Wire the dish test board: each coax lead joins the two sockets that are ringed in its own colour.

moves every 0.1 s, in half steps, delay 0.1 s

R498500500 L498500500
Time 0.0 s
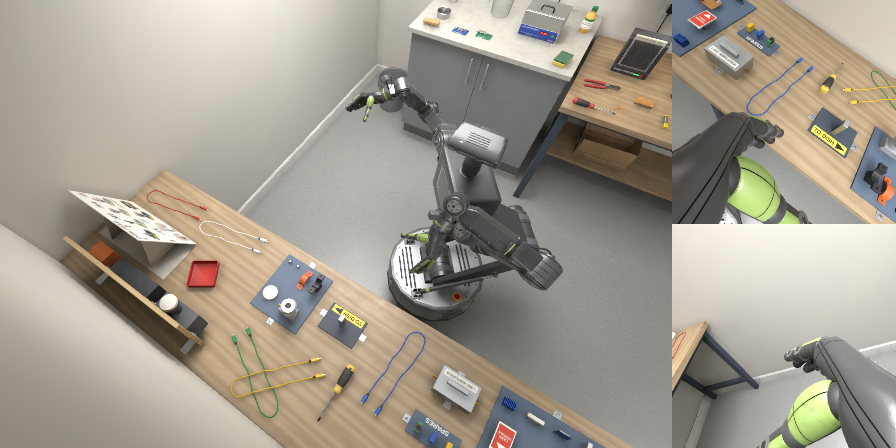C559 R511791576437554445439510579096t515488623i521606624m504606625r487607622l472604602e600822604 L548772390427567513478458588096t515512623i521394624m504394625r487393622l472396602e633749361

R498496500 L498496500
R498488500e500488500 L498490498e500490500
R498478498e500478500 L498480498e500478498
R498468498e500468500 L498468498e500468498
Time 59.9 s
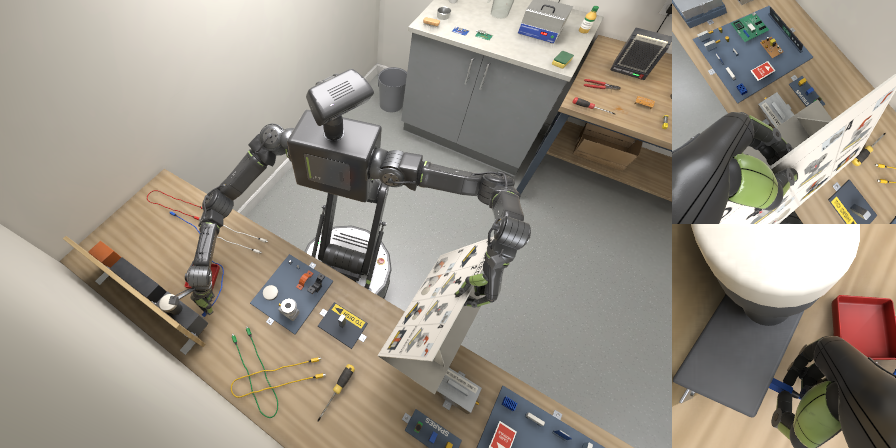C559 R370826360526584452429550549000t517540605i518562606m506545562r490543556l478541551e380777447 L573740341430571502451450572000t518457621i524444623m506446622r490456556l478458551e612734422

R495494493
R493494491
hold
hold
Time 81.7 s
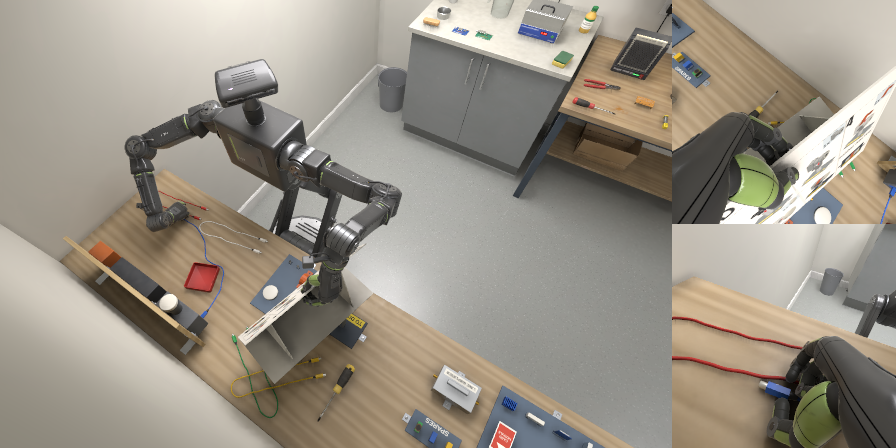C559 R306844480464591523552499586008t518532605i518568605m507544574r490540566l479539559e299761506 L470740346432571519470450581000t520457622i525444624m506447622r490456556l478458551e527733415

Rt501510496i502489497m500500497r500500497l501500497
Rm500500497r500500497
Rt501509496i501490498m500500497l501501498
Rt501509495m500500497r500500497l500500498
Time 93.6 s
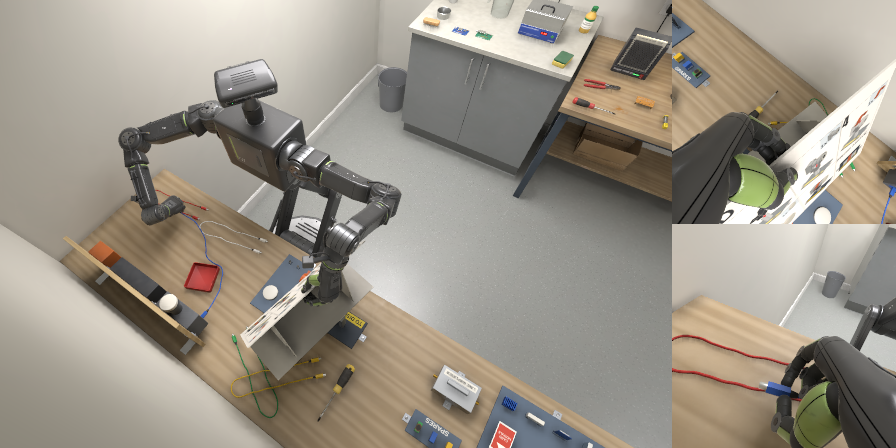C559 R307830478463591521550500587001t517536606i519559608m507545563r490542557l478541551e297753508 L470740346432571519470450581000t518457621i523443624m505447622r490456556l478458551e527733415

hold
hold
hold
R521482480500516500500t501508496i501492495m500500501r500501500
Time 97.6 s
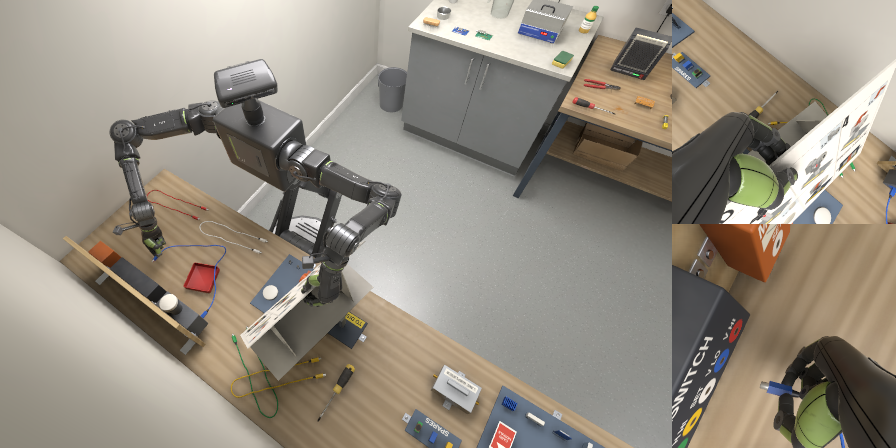C559 R311825416531570436438566542000t515538605i518559608m507545562r490544555l478542550e298740503 L470740346432571519470450581000t518457621i523443624m505447622r490456556l478458551e527733415

Rt503513493i504483490r500500499
R499498504500502500500m500500501l501500501
Rt503514492r500499501
hold
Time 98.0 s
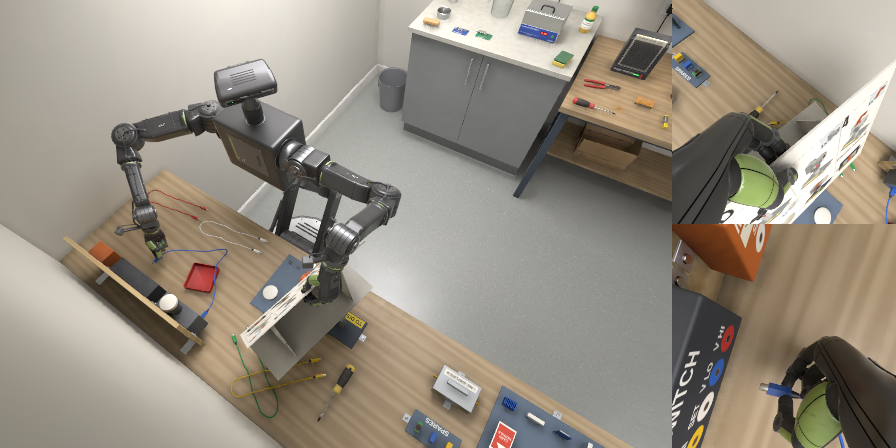C559 R310827415527570433442567547000t515537606i518558608m507546561r490544554l478542550e298743502 L470740346432571519470450581000t518457621i523443624m505447622r490456556l478458551e527734415

R498498500502500500500
R486492484509502495500
R474486466513504490500
R471488460511504489500
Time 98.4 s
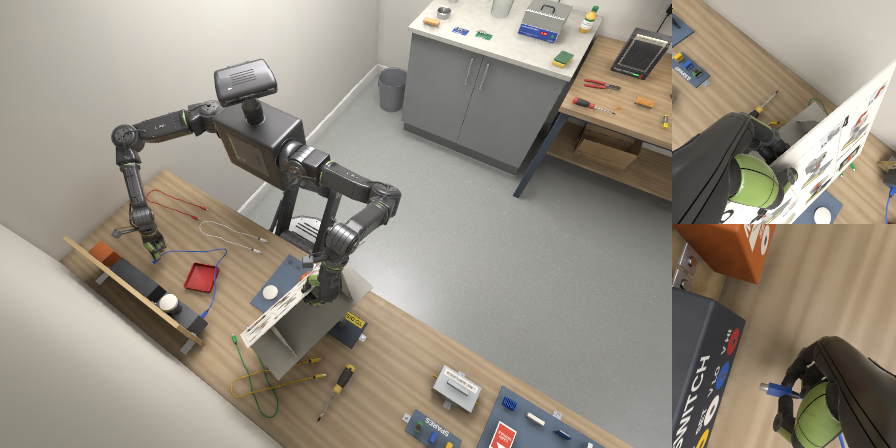C559 R307826412528572437445566551000t515537605i518558608m506546562r490543555l478542550e300743498 L470740346432571518470450581000t518457621i523443624m505447622r490456556l478458551e527733415

R476494465507502493500t503516491i504483488m500499501
R483496476t503519488i504480485
R490496487
R491496495t502515492i503484489m500500499
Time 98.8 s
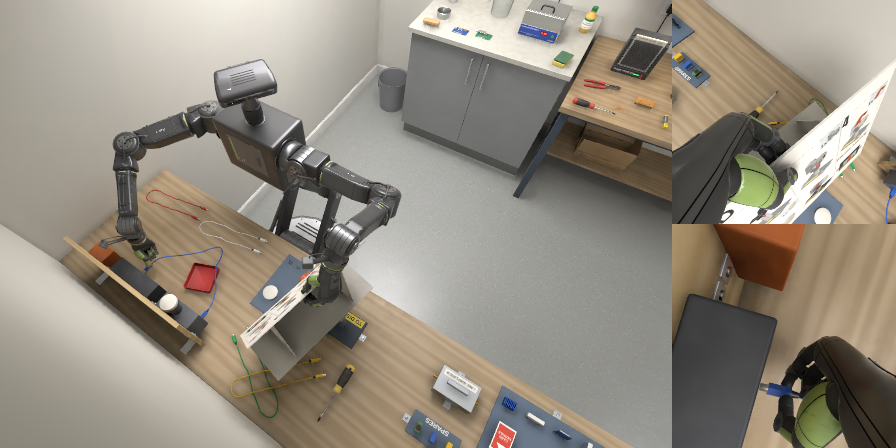C559 R304826406530573439448566554000t514537605i519558608m507545563r490543555l478542550e302744493 L470740346432571519470450581000t518457621i523443624m505447622r490456556l478458551e527733415

R495498495t503514492i502484490
R495496493t504516491i502483488m500501500
R493496491t506519489i503480486m500500501
R493494489498500502500t507521486i504478483
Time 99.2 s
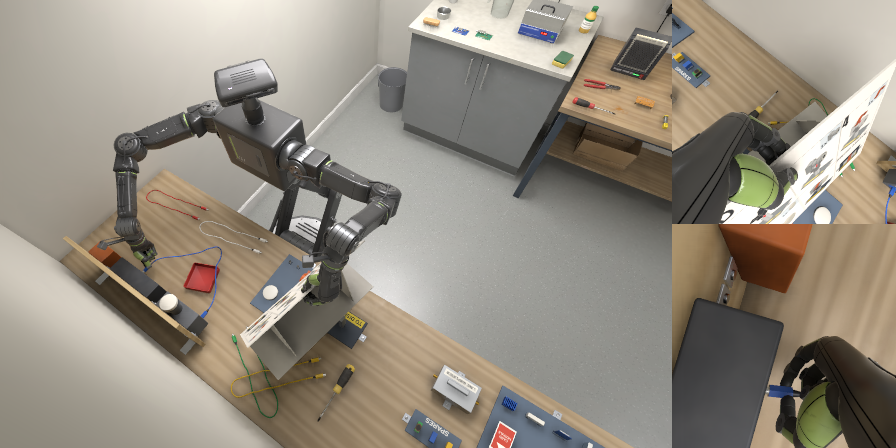C559 R303826405530574439448566554000t512538605i520558608m507545562r490543555l478542550e302745491 L470740346432571518470450581000t518457621i523443624m505447622r490456556l478458551e527733415

R493492489t508524484i504475480
R493492489t510526480i506473476
Rt510528478i507471473
Rt511528478
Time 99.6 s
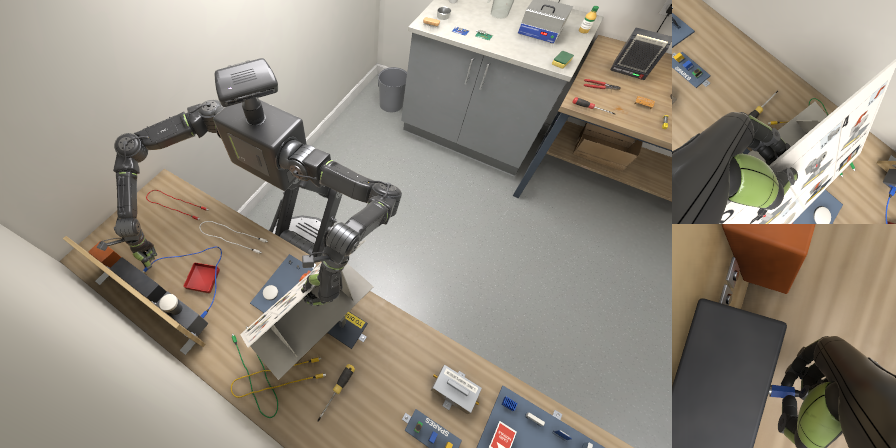C559 R303826405529574439448566555000t511539604i519558608m507545563r490543555l478542550e303746491 L470740346432571519470450581000t518457621i523443624m505447622r490456556l478458551e527733415

hold
Rt511526479
hold
R498494502
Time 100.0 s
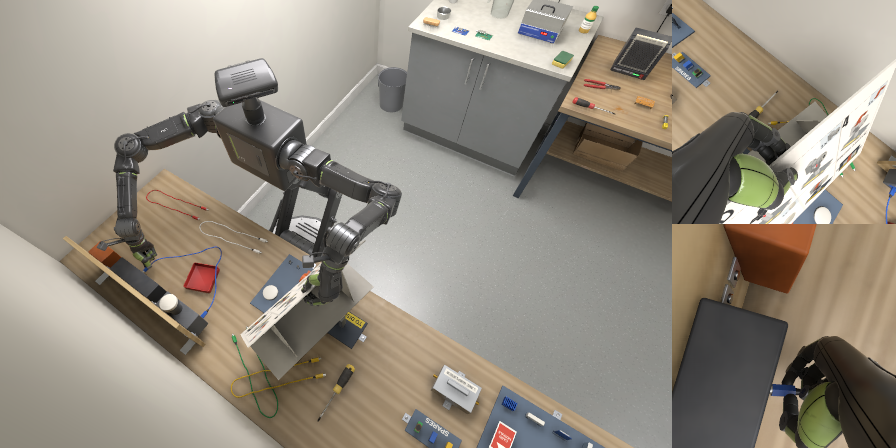C559 R303826404529574439448566554000t510540604i519560608m507545563r490543555l478542550e303746491 L470740346432571518470450581000t518457621i523443624m505447622r490456556l478458551e527733415

R506494513e495486507
R515496526
R522498537t510524482i506471476m500500499
R525498543t509521486i505474480m500501498r499501499l500500499
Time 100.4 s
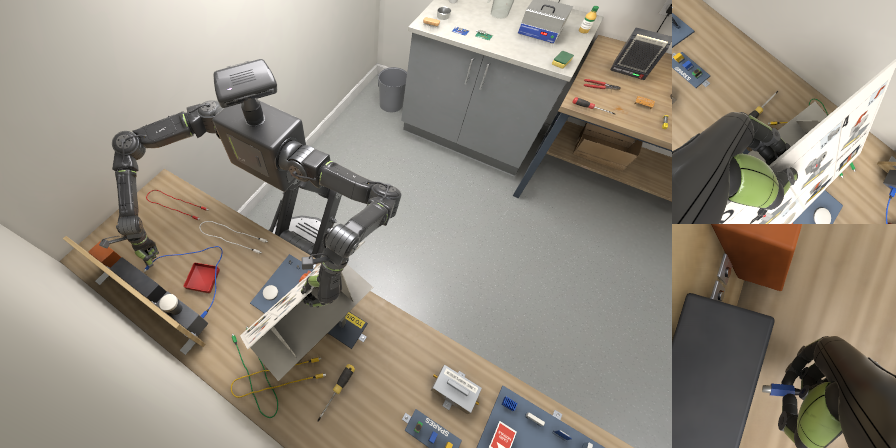C559 R305826407529573439448566554000t511540604i519560608m507545563r490543555l478542550e302743493 L470740345432571519470450581000t518457621i523443624m505447622r490456556l478458551e527733415

R525498543t509517489i505477484r500501498l500501498
R518498531t507513492i503480487m500501498r500501498
R506498513t507512493i503483489m500500499r500500499l501500500
Rt505513493m500499501r500500501
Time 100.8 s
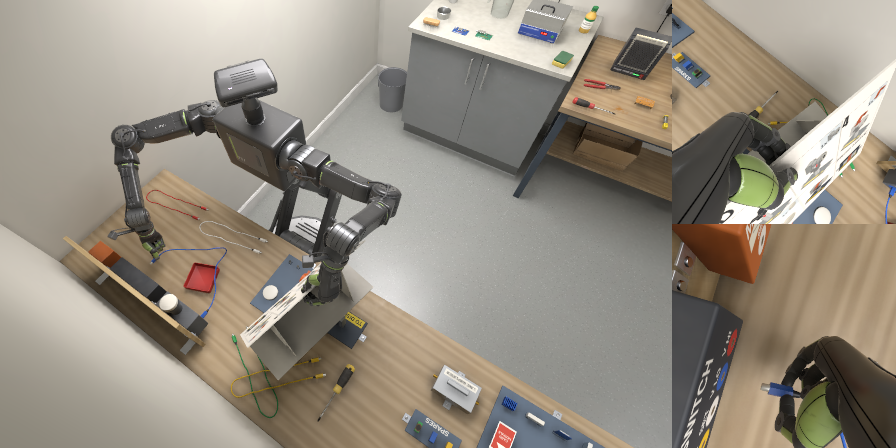C559 R309825414529573438448566554000t514538605i519558608m507546560r490544554l478543549e299742499 L470740346432571518470450581000t518457621i523443624m505447622r490456556l478458551e527734415

hold
Ri503484490m500500502l500499501
R495498493502500498500
R483498478505498495500
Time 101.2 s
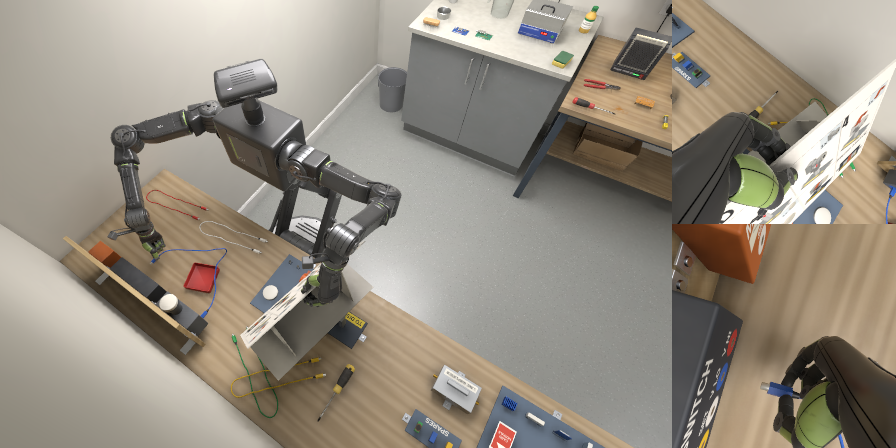C559 R309825414529573439448566554000t515537605i518558608m507545562r490544555l478542550e299742499 L470740346432571519470450581000t518457621i523443624m505447622r490456556l478458551e527733415

R476498467505496495500
R476498467
R481496473500500498500l501500501
R488496484r500500501
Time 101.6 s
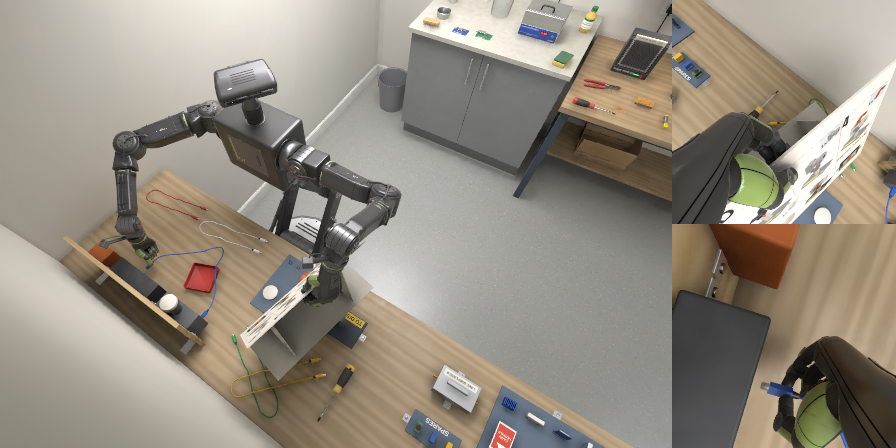C559 R304825407533574441449566555000t515537605i518558608m507546562r490544555l478542550e302744493 L470740346432571519470450581000t518457621i523443624m505447622r490456556l478458551e527733415

R491496491500500500500
R493496493
R495498495
R495498495t504515492i504482488
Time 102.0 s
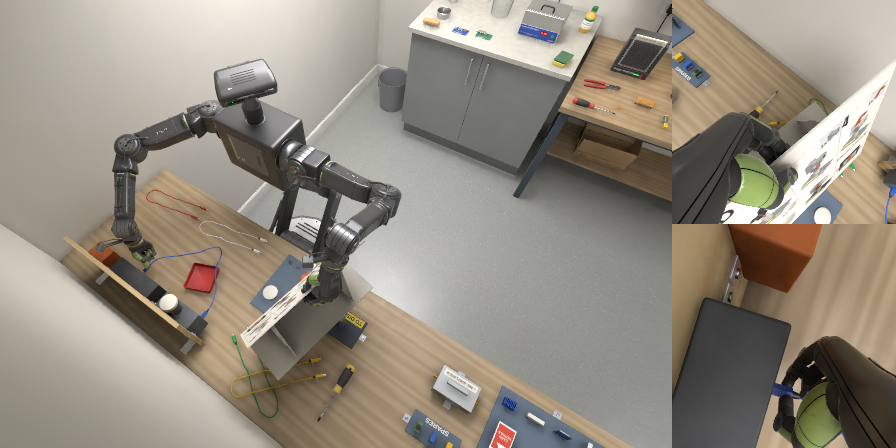C559 R303825405533574442449566556000t514537605i518558608m507546562r490544556l478542551e303746490 L470740346432571518470450581000t518457621i523443624m505447622r490456556l478458551e527734415

Rt505519489i505480485
Rt505521486i505477482
Rt506524484i506475480
Rt507527481i507473476
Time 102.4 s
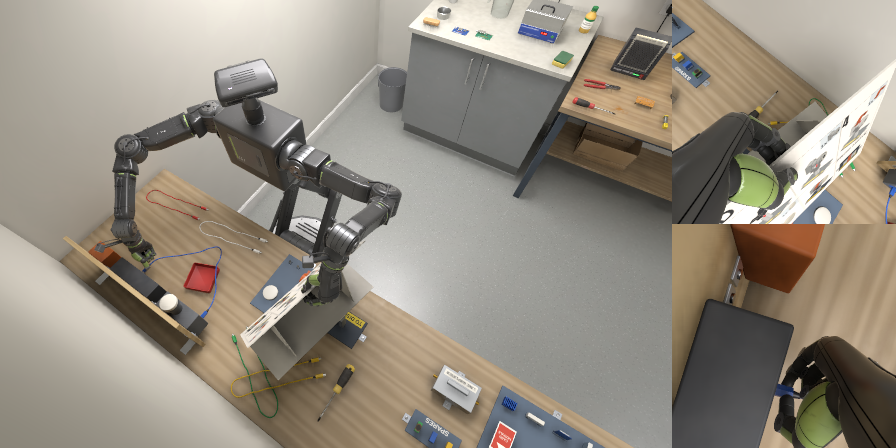C559 R302825404533574442449566556000t514538605i519558608m507546562r490544556l478542551e303746490 L470740346432571519470450581000t518457621i523443624m505447622r490456556l478458551e527733415

Rt508529478i507471473
R496496498
R495496493
R493496493t508527479
hold
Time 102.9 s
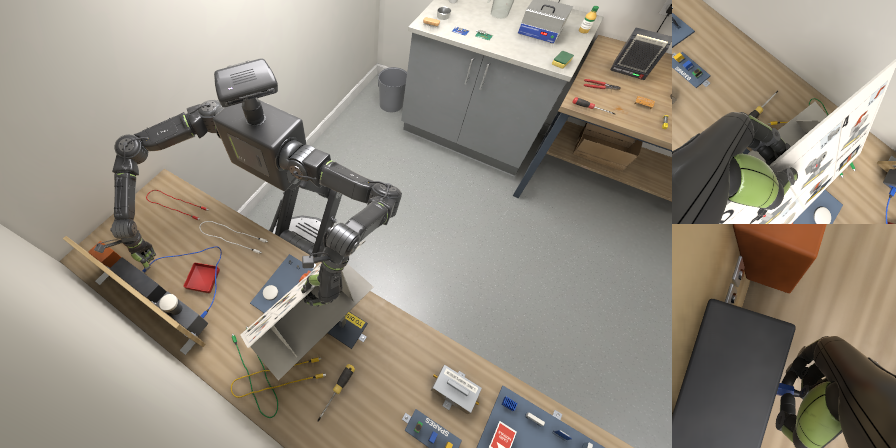C559 R302825404533574442449566556000t513540605i518560608m507546562r490544556l478542551e303746489 L470740346432571518470450581000t518457621i523443624m505447622r490456556l478458551e527733415

hold
R496498498t508523483i507472477
R498498502t503510494i502486492
R501498506498494502500t500499500i500500501e498490504
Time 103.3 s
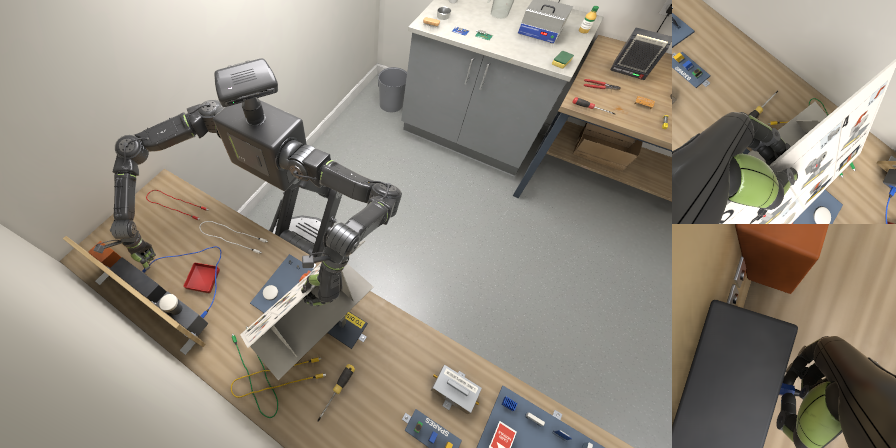C559 R302825404533574442449566556000t513540604i518560608m507546562r490544556l478542551e304746489 L470740346432571519470450581000t518457621i523443624m505447622r490456556l478458551e527733415

R506502513496488501500t500498500i500503500
R515506526492478503500t500496500i500505500
R520510537491470505500t502492501i500506499m500499504r500498503l500499503
R513504528494480503500t504491502i500503500m500499506r500499503
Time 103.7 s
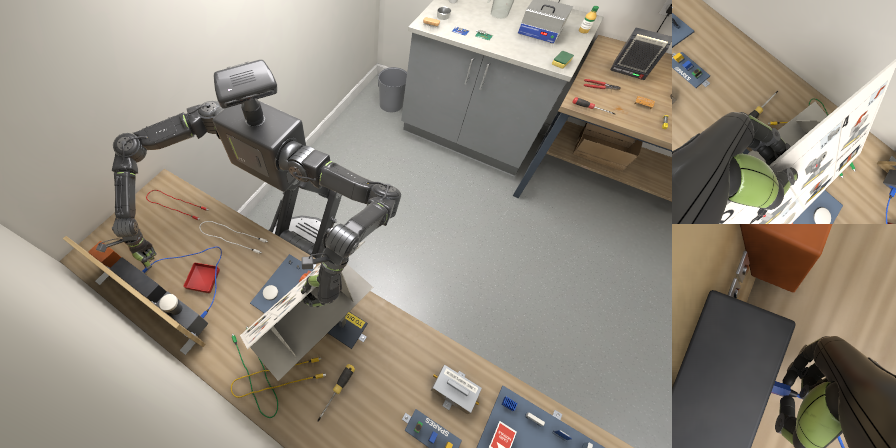C559 R304826406537573442443567548002t513537605i518563608m507546562r490544556l478542551e302745493 L470740345432571519470450581000t518457621i523443624m505447622r490456556l478458551e527733415

Rt504495501i499500500m500500506r500498506l501498506
Ri500498500m500500506r500500504l500499503
Rm500499505r499500503l500500503
R500500502m500499504r500500502l500500502
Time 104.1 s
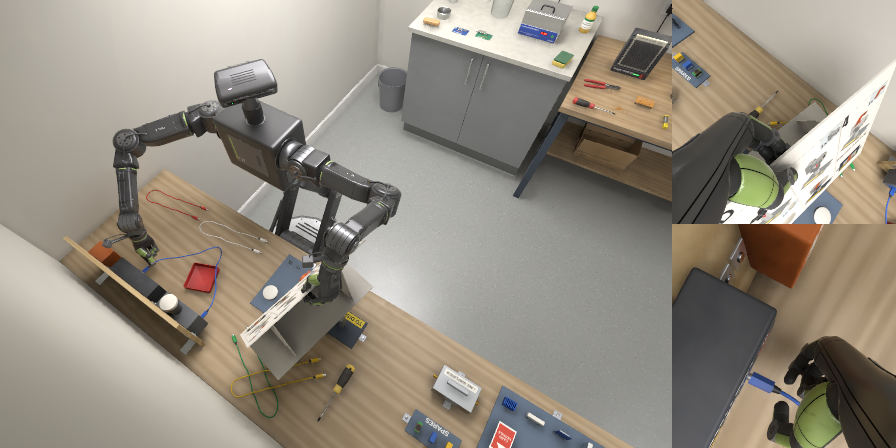C559 R306827409541572444438567541011t517529606i517565608m507545569r490542562l479540556e300745496 L470740346432571518470450581000t518457621i523443624m505447622r490456556l478458551e527733415

R498500504m500499503r500500502
R498500504t500505500i500495500r500498503l501499502
hold
Ri500495500
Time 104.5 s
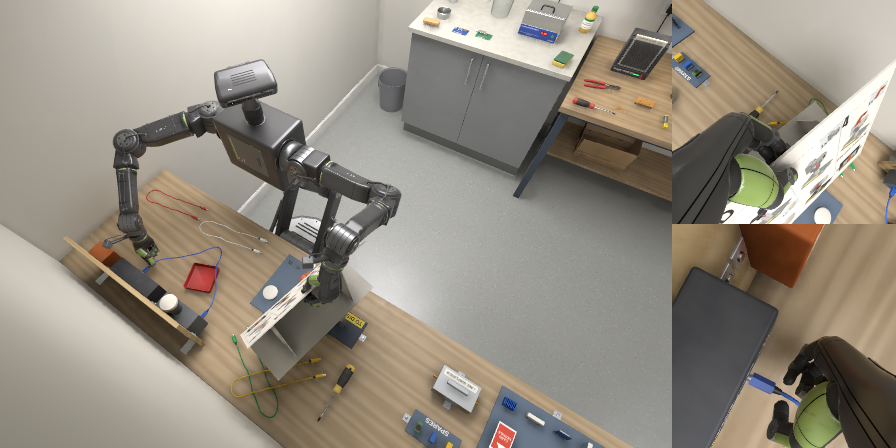C559 R305827409541572444438567541008t517530606i518563608m507543574r490541565l478539558e300745496 L470740346432571519470450581000t518457621i523443624m505447622r490456556l478458551e527733415

Ri501495500
Ri501495500
Rt501502500i501495500
Rt500503500i500495500
